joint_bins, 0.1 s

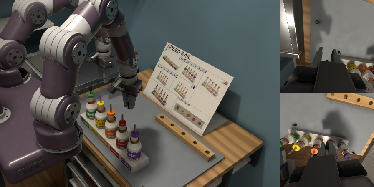R joints -21 20 35 98 0 21 -1, 416 -48 1064, 10 4 -99, 38 -93 0, 14. L joints 10 45 24 79 1 32 -10, 496 263 997, -2 -1 -100, 0 -100 1, 32. Torso joints 875. Base. Camera -188 -831 1806, 53 63 -57, 78 -62 4

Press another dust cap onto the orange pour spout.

129 115 129 140 128 127 128 0 132 147 121 108 127 135 124 87 128 128 128 128
